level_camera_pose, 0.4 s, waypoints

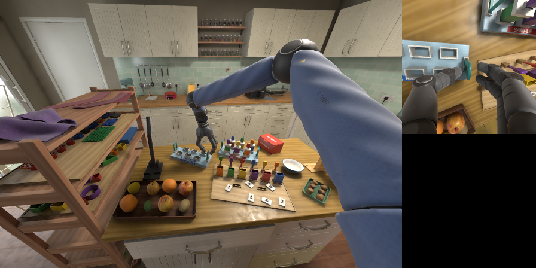R 44 531 712, 18 98 -4, 91 -18 -37, 32, tips 0 -28 177, 15 26 178, -15 26 178. Base. Head -5 30. Camera 641, 0 50 87, 100 0 0
R511633428518598496591482463032t500500500i500500500m500500500 B500500500 E500500

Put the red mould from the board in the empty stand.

R516625426517598495589483459044t500494500i500507500m500506500 E501500
